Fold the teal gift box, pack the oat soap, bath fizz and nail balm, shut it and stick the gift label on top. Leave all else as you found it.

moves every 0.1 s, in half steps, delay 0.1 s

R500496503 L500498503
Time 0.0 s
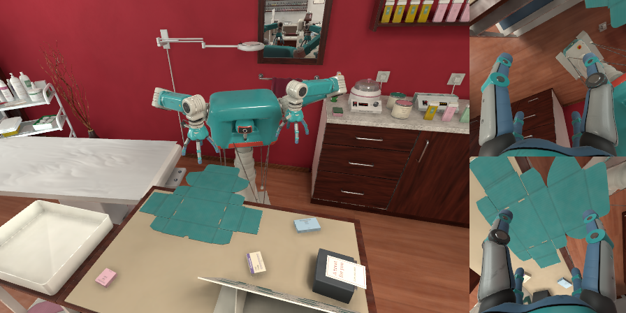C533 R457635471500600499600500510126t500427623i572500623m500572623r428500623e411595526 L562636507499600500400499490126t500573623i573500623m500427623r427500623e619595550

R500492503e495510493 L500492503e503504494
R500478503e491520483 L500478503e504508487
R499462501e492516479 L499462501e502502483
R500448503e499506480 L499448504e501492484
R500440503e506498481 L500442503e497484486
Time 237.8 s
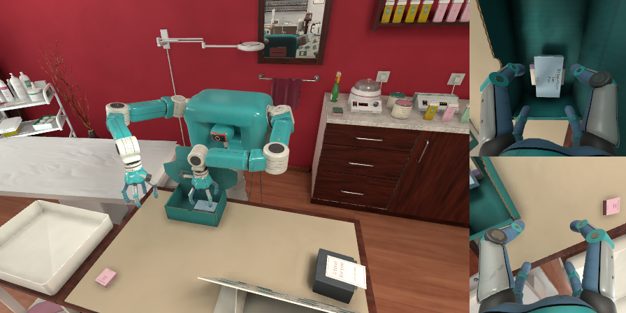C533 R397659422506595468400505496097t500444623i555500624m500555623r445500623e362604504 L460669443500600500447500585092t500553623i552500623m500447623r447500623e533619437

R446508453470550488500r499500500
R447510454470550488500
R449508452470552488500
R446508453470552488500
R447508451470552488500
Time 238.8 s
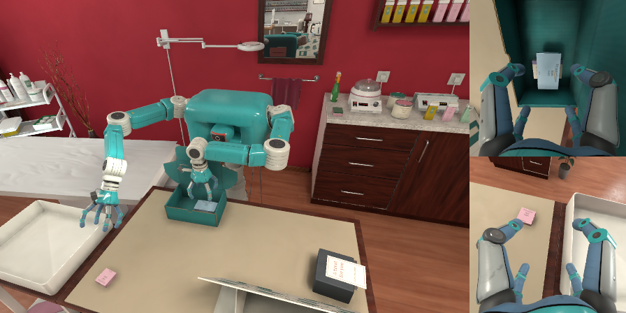C533 R369664395475568431436542564099t500444623i556500623m500556623r444500623e364617501 L460667443500600500447500585092t500553623i552500623m500447623r447500623e532618437

R451506452471548490500
R471504473481530494500
R490498493491512498500
L500496503
hold
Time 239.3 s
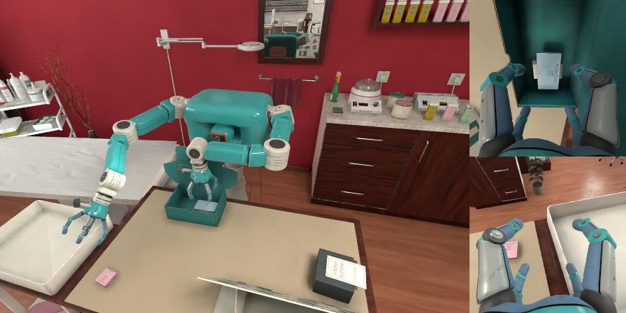C533 R360665387460559429459558571099t500444623i556500623m500556623r444500623e370623496 L460667443500600500447500585092t500553623i552500623m500447623r447500623e532618437

B501500501
B506500511
B514500527
R503500497 L501498499 B520501544
R505500494 B522502550
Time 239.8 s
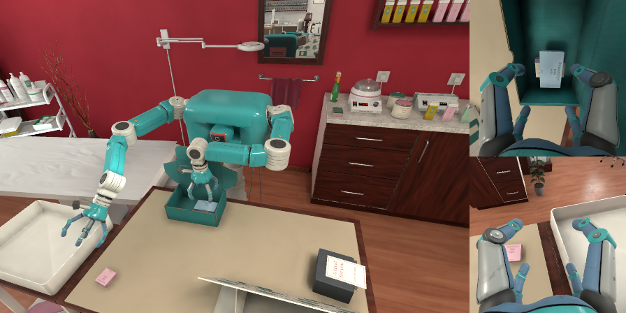C533 R365665379463558428456558569099t500444623i556500623m500556623r444500623e371623484 L463667438500600500443500582092t500553623i552500623m500447623r447500623e537618435

L503498500 B519504540
B510506517
R492494509 L497496506
hold
hold
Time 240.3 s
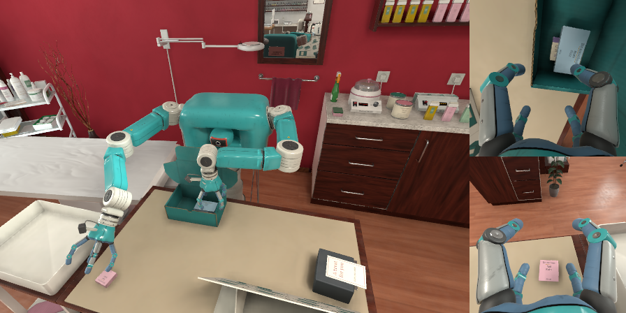C533 R378665362470558425450557565099t500444623i556500623m500556623r444500623e373622471 L470667431500600500435500576092t500553623i552500623m500447623r447500623e543618434

hold
hold
hold
R503494503
hold
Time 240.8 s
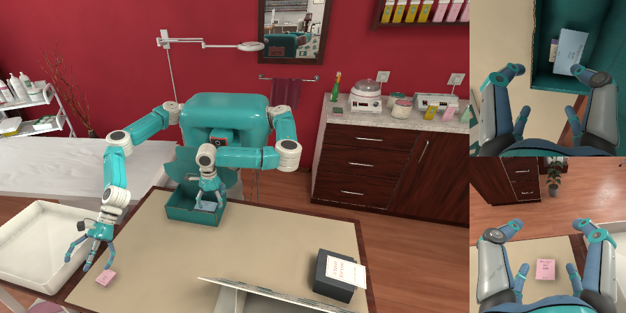C533 R378665362470558425450557565099t500444623i556500623m500556623r444500623e373623471 L470667431500600500436500577092t500553623i552500623m500447623r447500623e542618434

hold
R501514501 L529474510508488512500t500498500i498500500m500502500r502500500 B500500500
R506532500500502500500 L556452516516476523500t500489500i489500500m500510500r511500500
R510540498 L570444513521472530500t500488500i488500500m500512500r512500500
R507536498500502500500 L567444510521472530500i494500500m500510500r510500500
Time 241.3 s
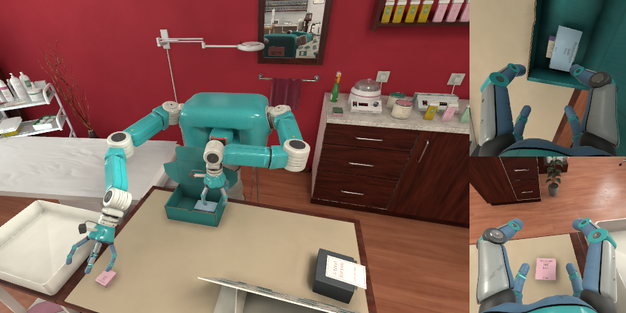C533 R379670362469559425450557565099t500444623i556500623m500556623r444500623e376626470 L477661432488599507428487568080t500546623i547500623m500452623r453500623e558619434

R501536501500502500500 L565444509521472530500i495500500m500505500
R501532501500502500500 L567444513522472529500t500497500i494500499m500506499r506500499
R501528501 L566448523521472527500t500490498i482500497m500516497r516500497
R501524501 L562452533518474525500t500499500i499500500m500501500r499500500
R500524503 L560456544516478523500i504500501m500496501r495500501
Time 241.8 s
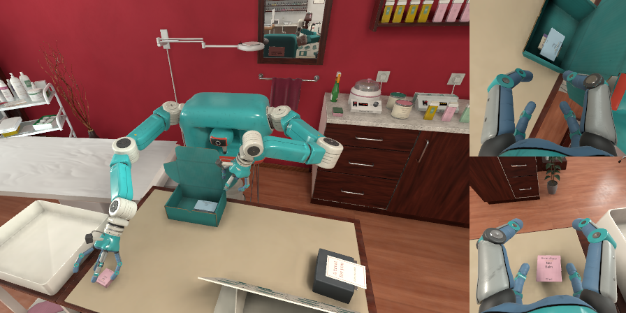C533 R380681361468559426451557566099t500444623i556500623m500556623r444500623e379631469 L496645437456588518422452540054t500535622i532500622m500468622r468500622e587620443

R500520503 L557460553516482521500t500505501
R501516501 L552466562513484518500
R501512501 L545472560511484515500r499500500
L527482539506492508500
L511492515503498503500
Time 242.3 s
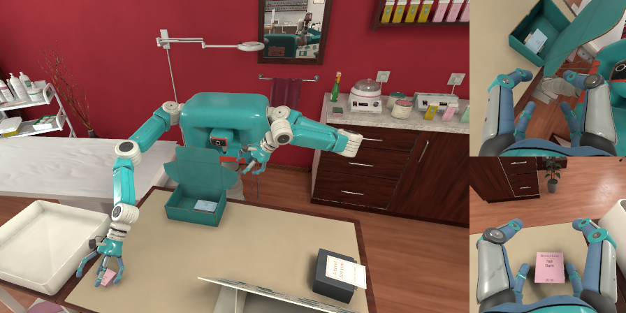C533 R380685361468559426451557566099t500444623i556500623m500556623r444500623e380634469 L508637451441578519425438523066t500540623i539500623m500461623r460500623e606618458

hold
hold
R500496503
hold
Rt500509500i492500500m500492500r509500500
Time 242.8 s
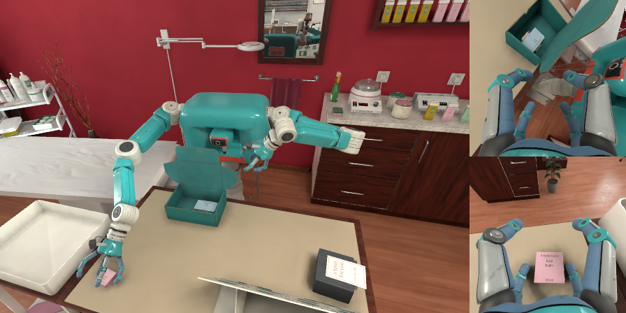C533 R380685361468559426451557566099t500444623i556500623m500556623r444500623e380634469 L508637451440578520426437523066t500540623i539500623m500461623r460500623e607618458

R500500503t500513500i489500500m500488500r513500500
R502500504i489500500m500488500r512500500
R500500506i489500500m500488500r512500500
R500500506t500503500i490500500m500495500r505500500
R500500506t500503500i495500500m500501500r499500500
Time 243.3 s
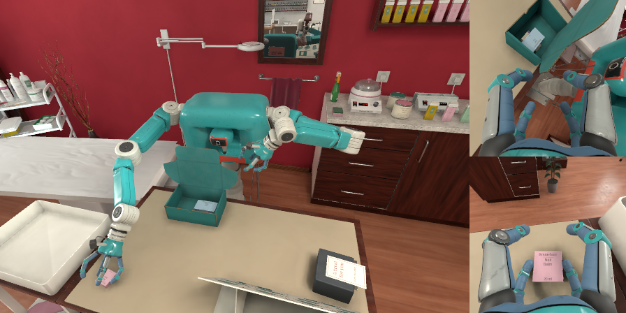C533 R380686362468559426451557566073t500457623i541500623m500543623r458500623e380634469 L508637451440578520425437523066t500540623i539500623m500461623r460500623e607618458

R503500506t500504500i496500500m500501500r499500500
R503502506t500505500
R502500504t500502500i495500499m500495500r505500500
Rt500507498i487500497m500486498r514500498
Rt500512497i479500494m500477495r523500495
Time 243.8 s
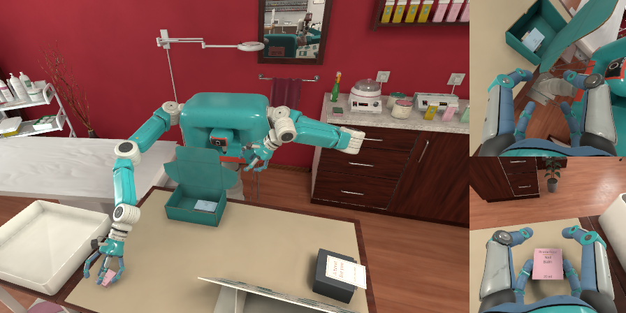C533 R380687363468559426451557566068t500462623i536500623m500543623r458500623e379635470 L508637451440578520425437523066t500540623i539500623m500461623r460500623e607618458

Rt500515496i479500493m500473493r526500493
Rt500496501i510500502m500495500r504500500
Rm500495500r504500500
Rm500494500r505500500
R501494501t500496501m500492499r507500499
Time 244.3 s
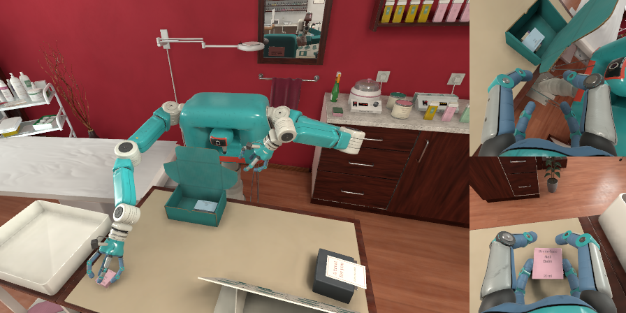C533 R380687363468559426451557566063t500465622i532500622m500542624r458500623e379635470 L508637451440578520425437523066t500540623i539500623m500461623r460500623e607618458

Rm500491499r508500499
Rm500490498r509500499
Rm500489498r510500499
Rm500488498r511500499
Rr512500499
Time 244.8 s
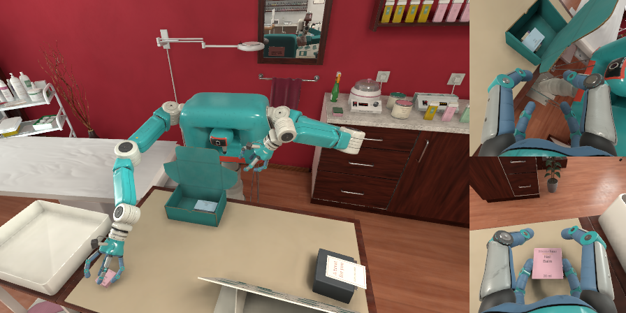C533 R380687363468559426451557566065t500463623i536500623m500541623r458500624e379635470 L508637451440578520425437523066t500540623i539500623m500461623r460500623e607618458

R499492501m500487498r513500498
R499468501r513500498
R501438501m500486498r514500498
R504412504m500485498r515500497
R512404511500494500500r516500497
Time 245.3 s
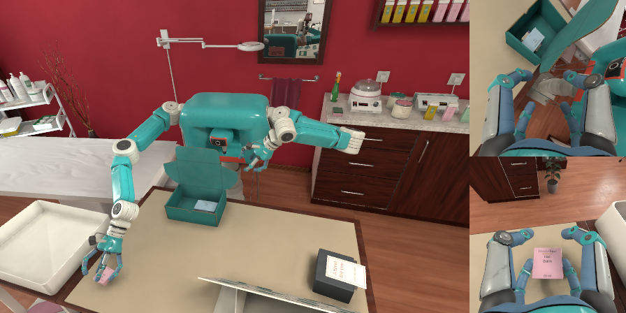C533 R380678363468559426451557566065t500463623i536500623m500541623r459500624e376628470 L508637451440578520425437523066t500540623i539500623m500461623r460500623e607618458

R531430534500478500500m500484497
R555462559500464500500m500483497r517500497
R567484572500458500500m500482496r518500496e438478543
R572490575500454500500e445478545
R574492574501452499500m500481496r519500496e455482540
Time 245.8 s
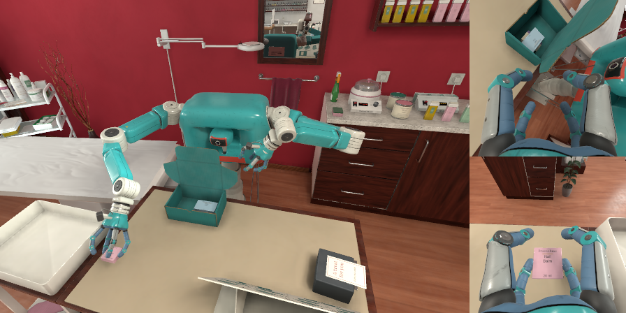C533 R393666375489559420435557551064t500463623i536500623m500541624r459500624e361620480 L508637451441578520425437523066t500540623i539500623m500461623r460500623e606618458

R574490574501452499500m500480496r520500496e461480540
R572492575501452499500e467480535
R575492575499452499500m500479495r521500495e474484531
R575494575500452500500r522500495e478482524
R572490572501454499500m500478495e485474516
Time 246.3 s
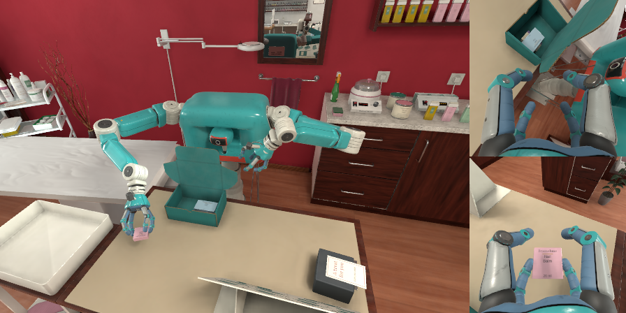C533 R414664395524558423420557518064t500463623i536500623m500541624r459500624e353615489 L508637451440578520426437523066t500540623i539500623m500461623r460500623e607618458

R574494574501454499500r523500494e489476515
R574484571499452499500m500477494e499466507 Le503494503
R574488574500452500500m500476494r524500494
R574492574501454499500
R574490571501454499500m500475493r525500493
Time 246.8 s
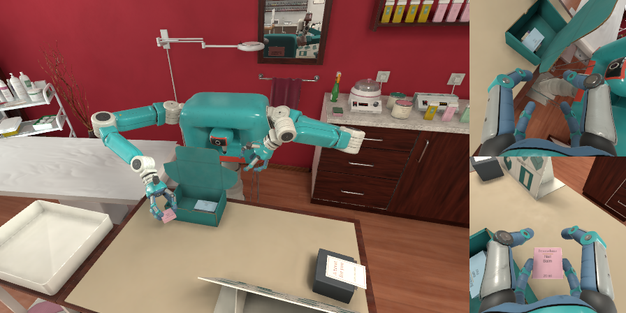C533 R436662416557559443421557479064t500463623i536500623m500541624r460500623e353607490 L508637451440578520425437523066t500540623i539500623m500461623r460500623e607618458

R574492571501452499500m500474493r526500493e541422476
R563492561500460500500e546426474
R550492546499470501500m500473492r527500492e519484485
R544494544500472500500
R552494553501466499500m500472492r528500492
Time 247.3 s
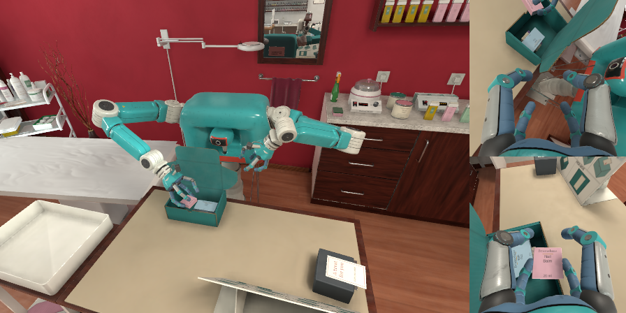C533 R451661430572559463431557455064t500463623i536500623m500540623r460500623e358599486 L508637451440578520426437523066t500540623i539500623m500461623r460500623e607618458

R566490564500458500500
R554492553500466500500m500471491r529500491
R525494526
R505496507500496500500m500470490
Rr530500490
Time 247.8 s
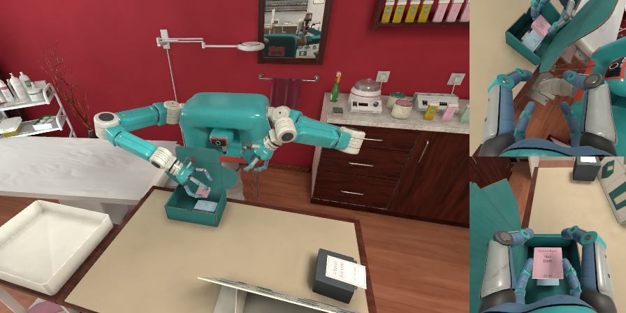C533 R463660442579559482444557440064t500463623i536500623m500540623r460500623e359607483 L508637451440578520425437523066t500540623i539500623m500461623r460500623e607618458

Rm500469490r531500490
R500516500
R501542501r532500489
R501560501m500468489
R501564501
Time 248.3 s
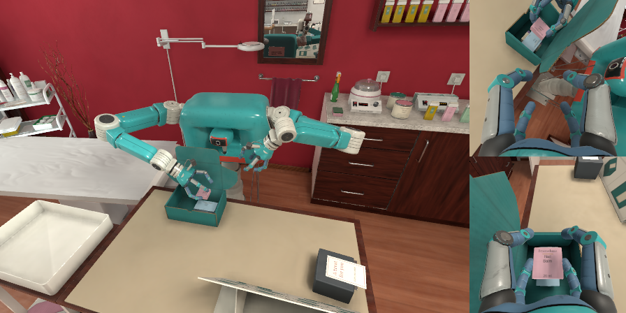C533 R463668442579559482444557440064t500463623i536500623m500540623r460500623e360611482 L508637451440578520425437523066t500540623i539500623m500461623r460500623e607618458

R500550503m500467489r533500489
R500532503r533500488
R499516501m500466488r534500488
hold
R501498501m500465487r535500487
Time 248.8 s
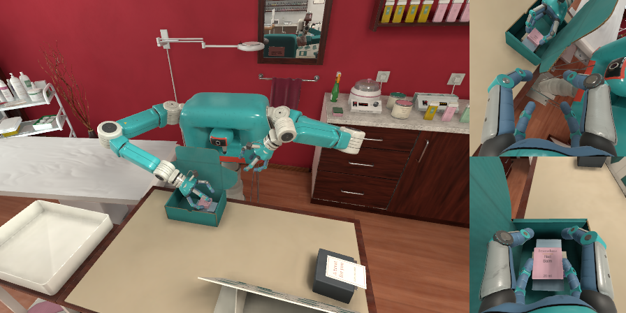C533 R463676442579559482444557440064t500463623i536500623m500540623r460500623e361617480 L508637451440578520425437523066t500540623i539500623m500461623r460500623e607618458

hold
Rm500464487
R499496501t500497500i504500500m500467488r533500488
Rt500488500i513500500m500475492r525500492
Rm500476493r524500493
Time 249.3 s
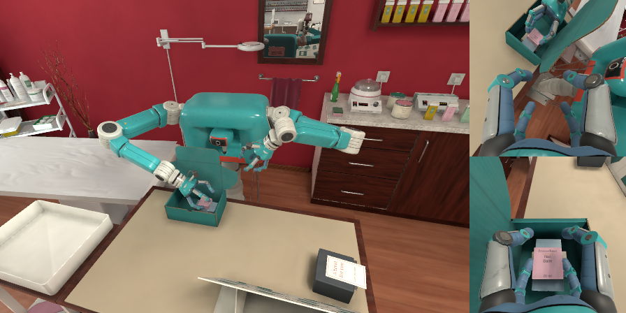C533 R463676442579559482444557440071t500456623i543500623m500540623r460500623e361617480 L508637451440578520425437523066t500540623i539500623m500461623r460500623e607618458

Rm500478493r522500493
Rm500479494r521500494
Rm500481495r519500495
Rm500482495r518500495
Rm500484496r516500496
Rm500485496r515500496
Rm500486497r514500497
